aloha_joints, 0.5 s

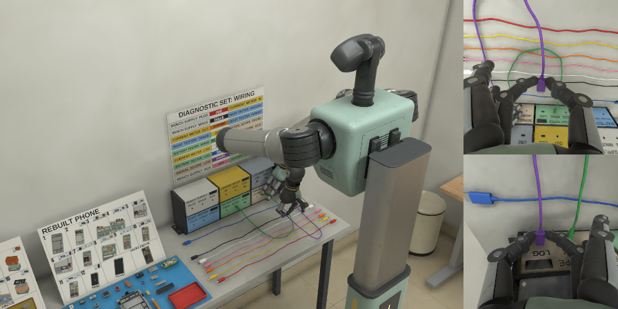R joints 74 20 -120 71 -40 -8 46, 588 -122 50, 18 12 -98, -13 99 9, 14, tips 0 -17 144, 23 86 142, 0 14 146, -23 78 145. L joints 75 10 -116 112 -71 -35 101, 354 27 123, 18 1 -98, 0 100 1, 9, tips 0 16 145, 23 -78 145, 0 -11 146, -23 -78 145. Torso joints 923. Base. Camera -779 1056 1299, 72 -48 -50, -57 -82 -3
[1.301, 0.180, -2.029, 1.951, -1.235, -0.611, 1.770, 0.07, 0.000, 0.016, 0.145, 0.023, -0.078, 0.145, 0.000, -0.011, 0.146, -0.023, -0.078, 0.145, 1.295, 0.348, -2.103, 1.236, -0.695, -0.136, 0.797, 0.11, 0.000, -0.017, 0.144, 0.023, 0.086, 0.142, 0.000, 0.014, 0.146, -0.023, 0.078, 0.145, 0.923, 0.000, 0.000, 0.000]

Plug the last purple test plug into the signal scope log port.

[1.301, 0.179, -2.029, 1.951, -1.236, -0.611, 1.770, 0.00, 0.000, -0.007, 0.134, 0.023, -0.078, 0.145, 0.000, 0.026, 0.122, -0.023, -0.078, 0.145, 1.295, 0.350, -2.104, 1.240, -0.693, -0.137, 0.795, 0.16, 0.000, -0.020, 0.144, 0.023, 0.092, 0.138, 0.000, 0.018, 0.146, -0.023, 0.086, 0.141, 0.923, 0.000, 0.000, 0.000]
